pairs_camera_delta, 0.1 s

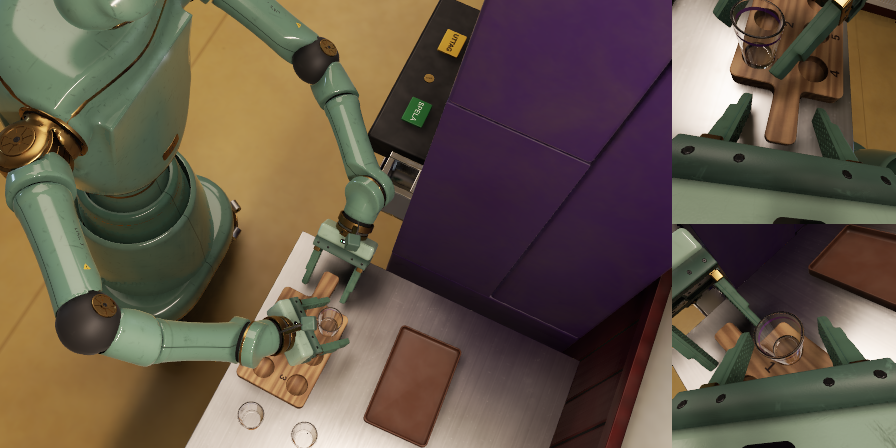R -8 185 1506, 70 -7 71, 42 85 -33, 76. L -20 122 1560, -39 87 30, -89 -45 13, 72. Camera 1495, 7 -40 -91

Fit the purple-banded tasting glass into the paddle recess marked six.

R: position x=+0 y=+0 z=+0 | L: position x=+0 y=+0 z=+1 grip=-40
